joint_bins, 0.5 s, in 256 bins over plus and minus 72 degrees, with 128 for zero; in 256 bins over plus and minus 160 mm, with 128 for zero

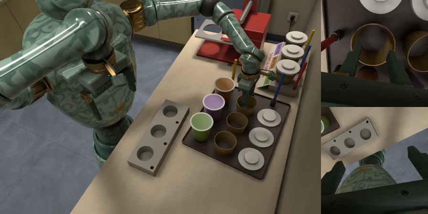R joints 139 32 -94 99 -97 127 -155, 391 -127 470, 0 0 -100, 0 -100 0, 110. L joints 94 58 -106 83 -115 79 10, 531 403 97, 9 1 -100, 10 -100 0, 44. Torso joints 337. Base. Camera 794 -328 936, -49 42 -77, 74 66 -11

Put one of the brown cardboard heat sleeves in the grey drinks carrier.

128 128 128 128 128 128 128 255 122 126 129 124 129 122 129 102 128 128 128 128
